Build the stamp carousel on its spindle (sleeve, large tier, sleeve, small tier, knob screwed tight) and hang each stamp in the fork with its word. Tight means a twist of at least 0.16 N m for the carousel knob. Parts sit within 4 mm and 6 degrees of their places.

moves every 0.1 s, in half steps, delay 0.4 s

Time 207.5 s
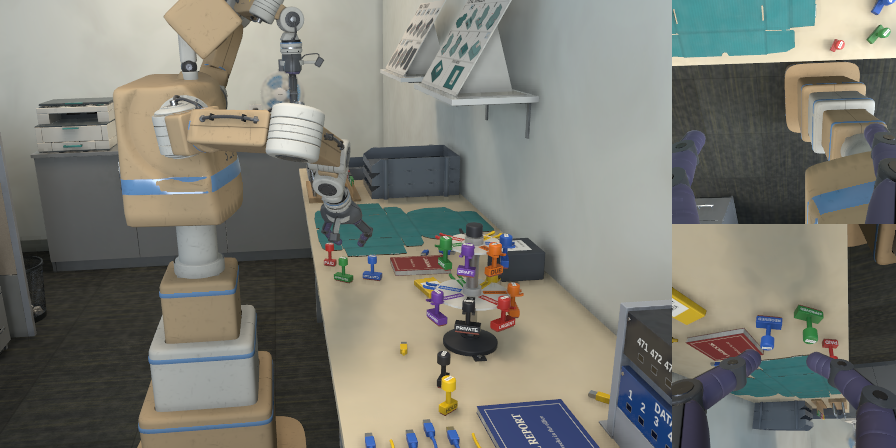C518 R504630615516580558404499527037t500473646i500526647e482550525 L470562703500600500509500400126t500575646i500426647e428493741

R469520600501494498500
R472518592500494500500e513518599
R476514577500496500500
R481510555
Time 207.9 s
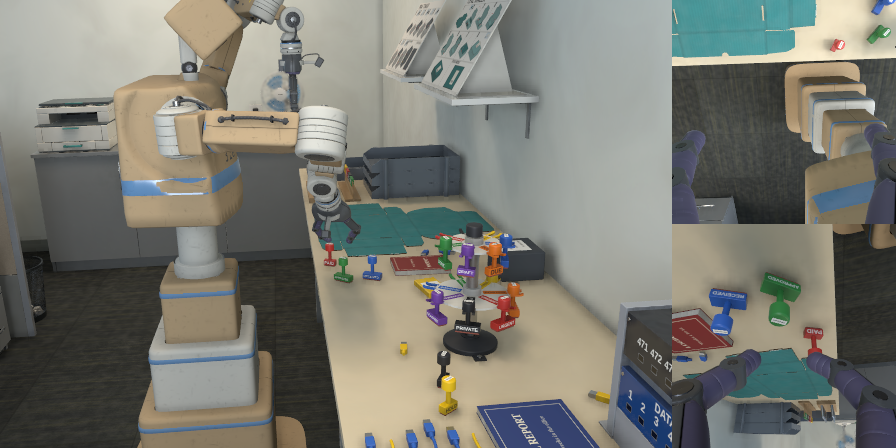C518 R497635636513580558403499522037t500473646i500526647e492555545 L470562703500600500509500400126t500575646i500426647e428494741

R488504528
hold
R499498497
hold
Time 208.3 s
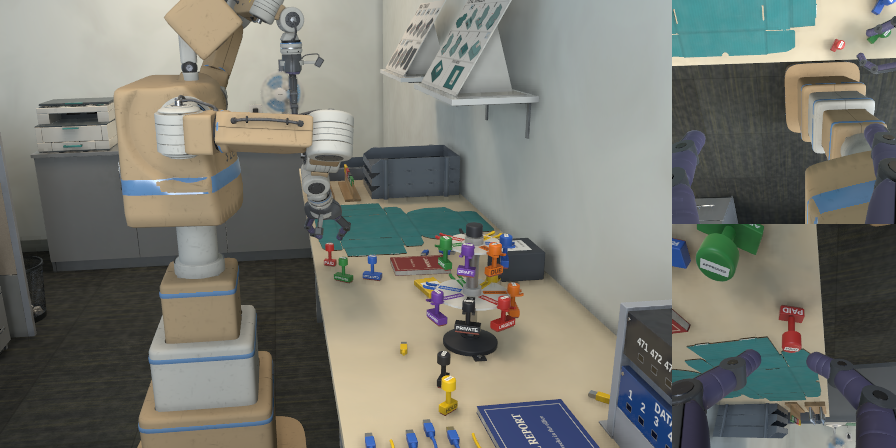C518 R492640656511580559402500518037t500473646i500526647e495559565 L470562703500600500509500400126t500575646i500426647e428494741

R498498499500498500500
hold
R500500500
R503508503501498498500
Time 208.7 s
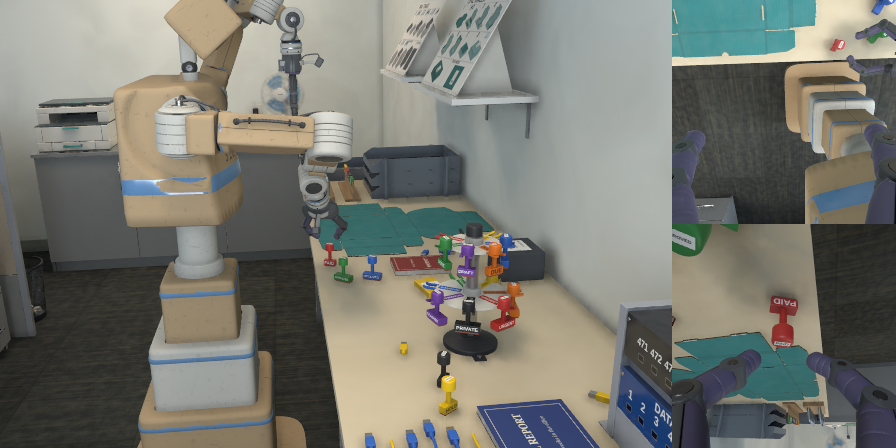C518 R490641659511580559402500518037t500473646i500526647e495560569 L469562703500600500509500400126t500575646i500426647e428494741

R504520512501496498500
R505530519
R504530521t500505500i500495500
R502528520
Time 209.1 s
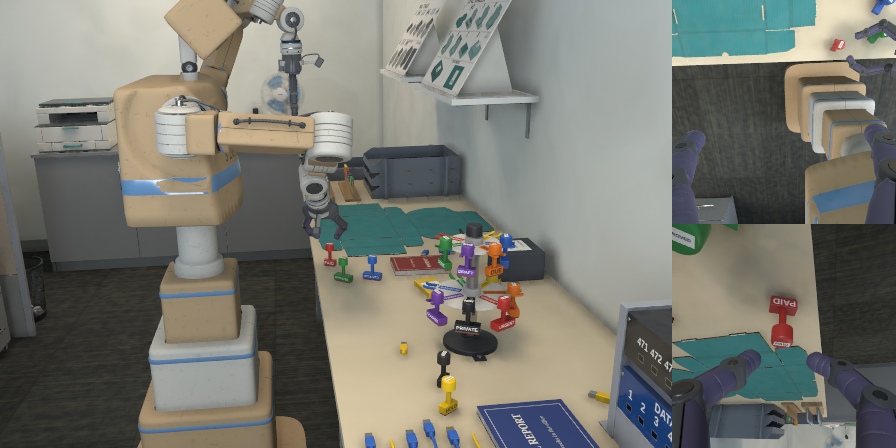C518 R490641660510580559402500517037t500473646i500526647e495560569 L469562703500600500509500400126t500575646i500426647e428494741

R501518513i500495500
Rt500505500i500495500
Ri500495500
Rt500504500i500495500
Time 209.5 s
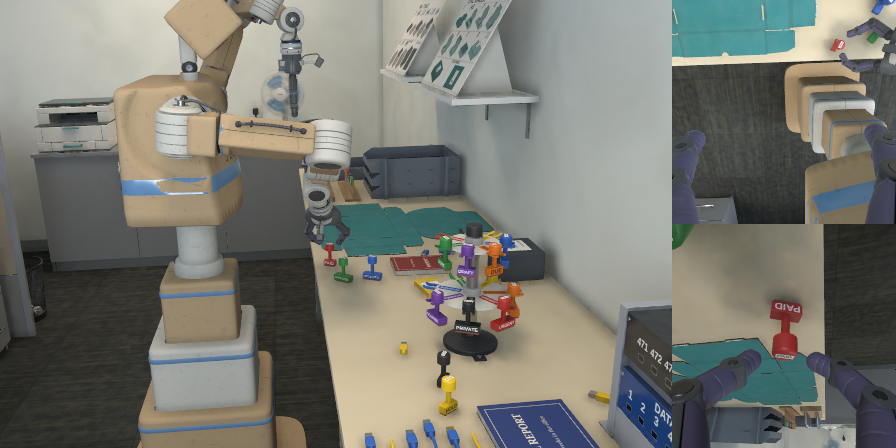C518 R492647664509580559401500516035t500474646i500526647e494565573 L470562703500600500509500400126t500575646i500426647e428494741

Rt500504500i500495500
Rt500502500i500497499
Rt500505498i500492497
Rt500508497i500487495
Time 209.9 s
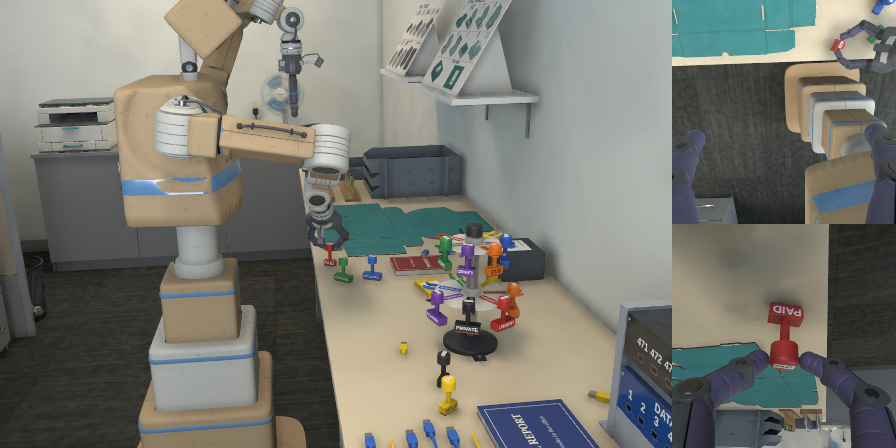C518 R492650665510580559401500516022t500481646i500519647e493567575 L469562703500600500509500400126t500575646i500426647e428494741

Ri500487495
R500498496t500509497i500486495
hold
hold
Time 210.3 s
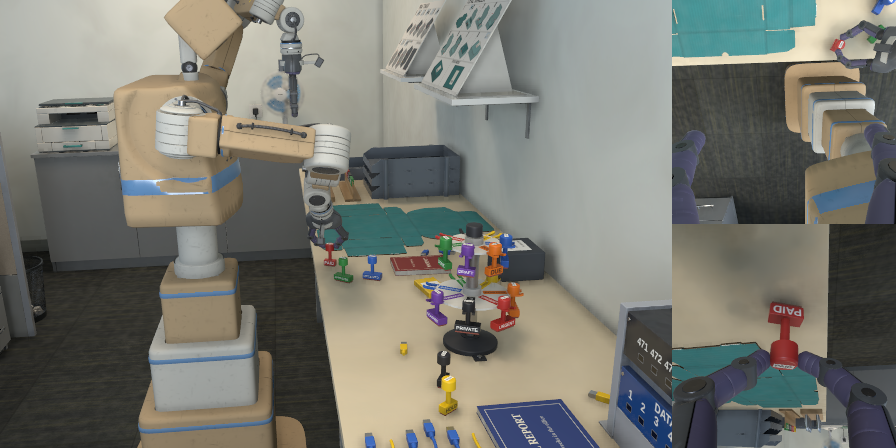C518 R492649665510580559401500516019t500482646i500517647e493567575 L470562703500600500509500400126t500575646i500426647e428494741

hold
R497482492
R497466486
R502450475502506501500
R507442464502514501500e506454470
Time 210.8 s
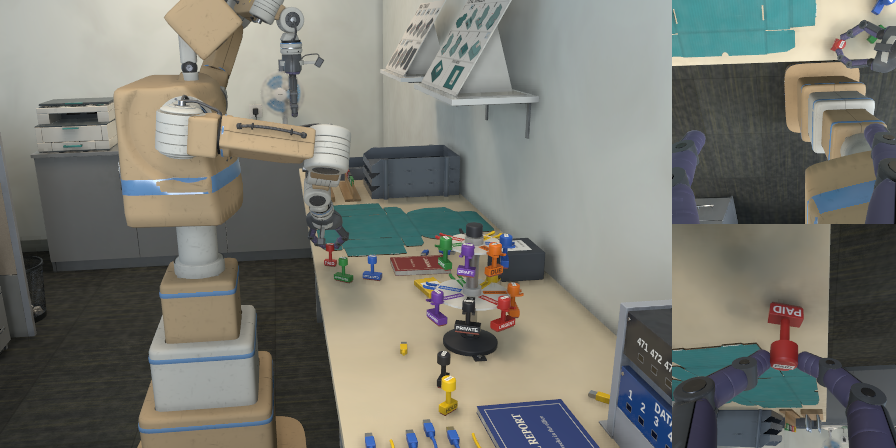C518 R492650665510580559401500516018t500482646i500517646e493567575 L470562703500600500509500400126t500575646i500426647e428494741

R514438452500526500500e507448464
R521442444500534500500
R526444437500538500500
R530448434500540500500
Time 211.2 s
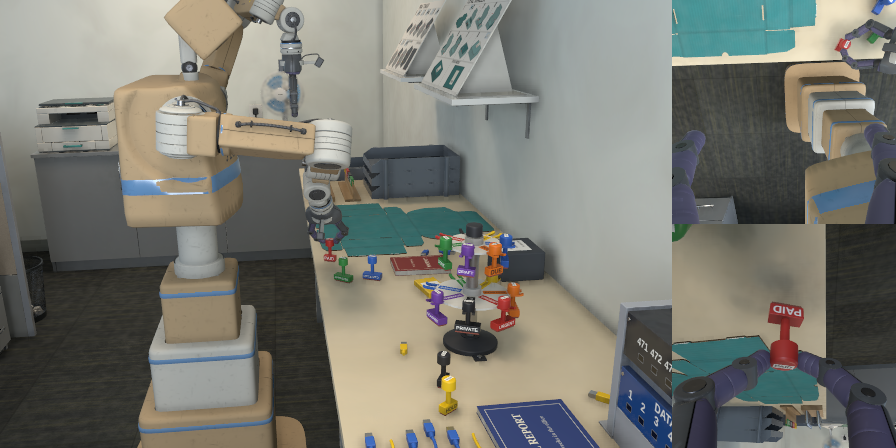C518 R492644663511580559401500517018t500482646i500517647e494564571 L470562703500600500509500400126t500575646i500426647e428494741

R531456431499540502500
R532466429499538502500
R534470425498538499500
R534472423498540499500e491460475
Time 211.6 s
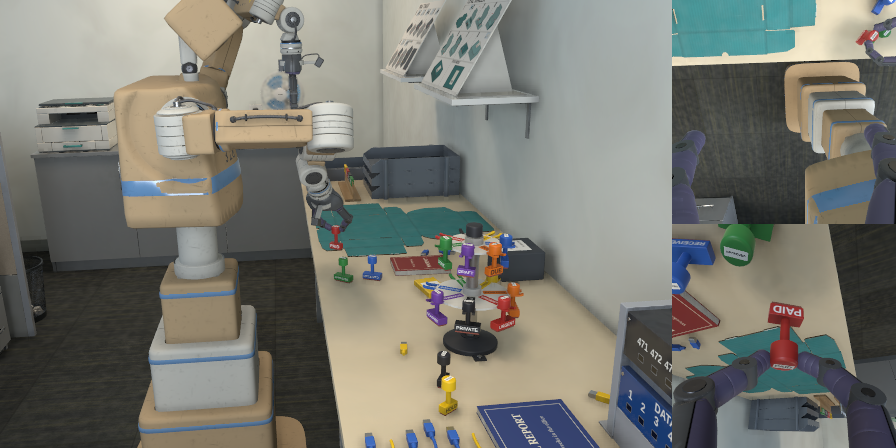C518 R496633653521580557406500535018t500482646i500517646e495554563 L469562703500600500509500400126t500575646i500426647e428494741

R536474424500542500500
R536474424500540500500
R534476425498540499500
R534472423498540499500
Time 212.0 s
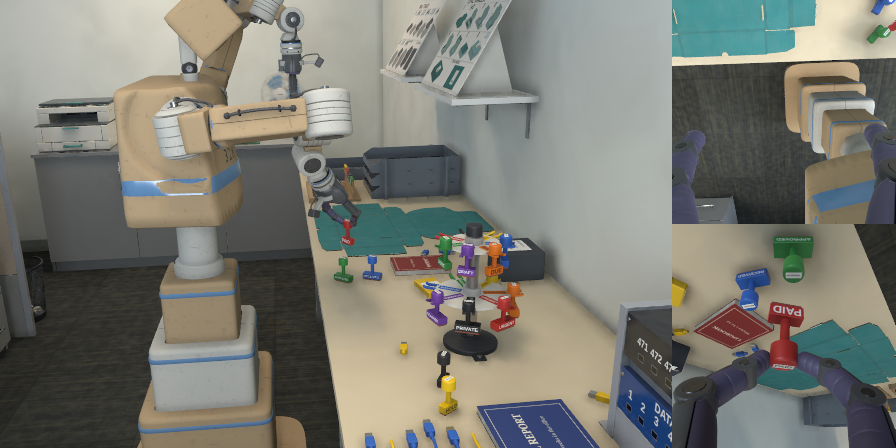C518 R505624637537580547422500562018t500482646i500517646e494546556 L470562703500600500509500400126t500575646i500426647e428494741

R535474428499540502500
R535474426499540502500e485468483
R536474424498540499500
R534474425498540499500
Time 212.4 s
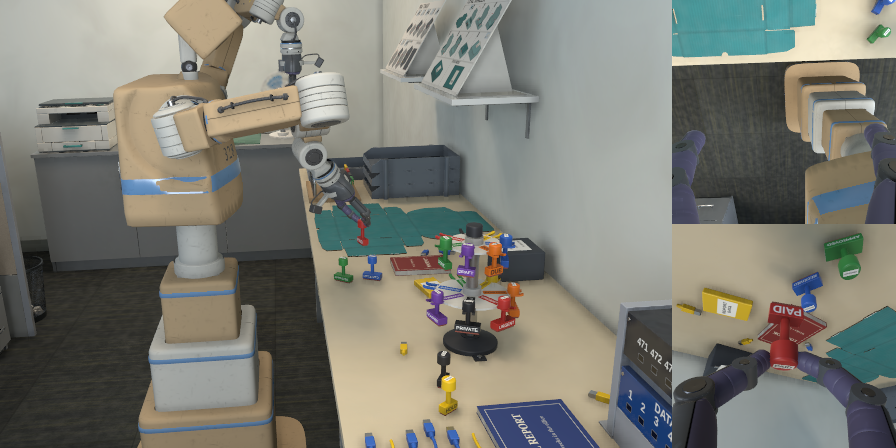C518 R512620623548580536440500580018t500482646i500517646e492539550 L469562703500600500509500400126t500575646i500426647e428494741

R535474428500540500500e486476486
R535474426500540500500e482464490
R535472426498540499500e484468491
R535472426498540499500e487478490
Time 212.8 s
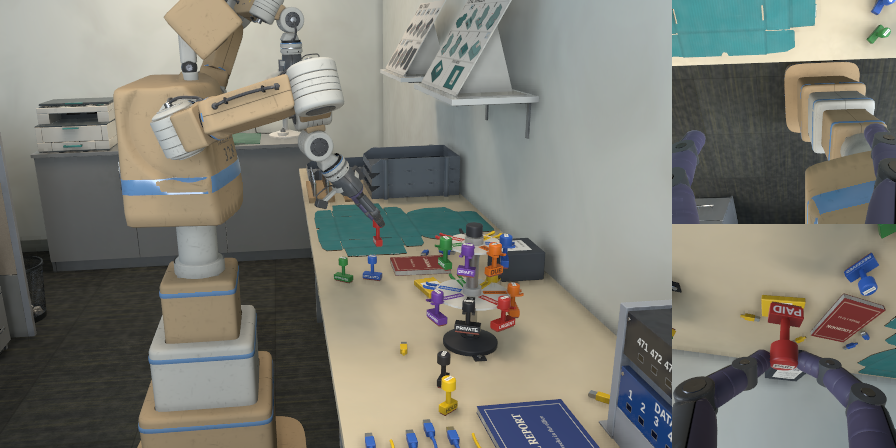C518 R522614605557580519469500595018t500482646i500517646e489533545 L470562703500600500509500400126t500575646i500426647e428494741

R536472429500540500500e488482493
R537474427500540500500e487474499
R535474428498538499500e490478502
R533474431498536499500
